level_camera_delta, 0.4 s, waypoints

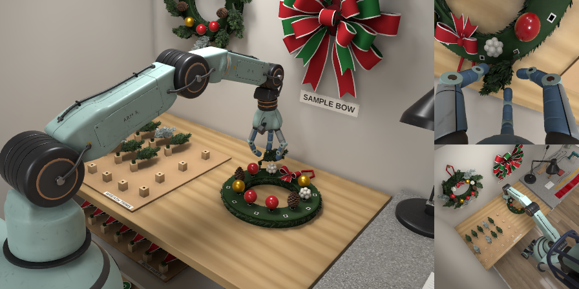R 180 611 1226, 9 100 0, -67 6 74, 50, tips 0 -43 147, 23 15 145, -23 17 144. Base. Camera 690, 1 43 90, 100 -3 0

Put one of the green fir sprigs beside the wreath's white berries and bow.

R499510500504500494485t500526492i502484497m500483497 B500500500
